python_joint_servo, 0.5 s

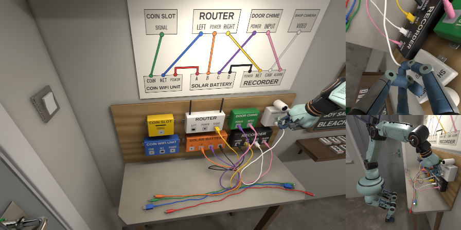R joints 41 28 70 32 56 -53, 546 -360 995, 46 4 -89, 89 -3 46, 11, tips 0 28 100, 6 -1 143, -6 1 144. Torso joints 159. Base. Head -8 34. Camera 69 198 1428, 82 -11 -56, -13 -99 0
arm.servo_j([0.724, 0.490, 1.229, 0.561, 0.984, -0.919])
arm.gripper.move(0.011)
arm.move_thumb(0.000, 0.028, 0.100)
arm.move_index(0.006, -0.001, 0.143)
arm.move_middle(-0.006, 0.001, 0.144)
torso.move(0.159)
base.move(0.000, 0.000, 0.000)
head.move(-0.132, 0.595)

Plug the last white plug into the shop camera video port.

arm.servo_j([0.725, 0.490, 1.229, 0.562, 0.983, -0.920])
arm.gripper.move(0.029)
arm.move_thumb(0.000, 0.028, 0.102)
arm.move_index(0.019, 0.008, 0.145)
arm.move_middle(-0.018, 0.008, 0.145)
head.move(-0.131, 0.597)
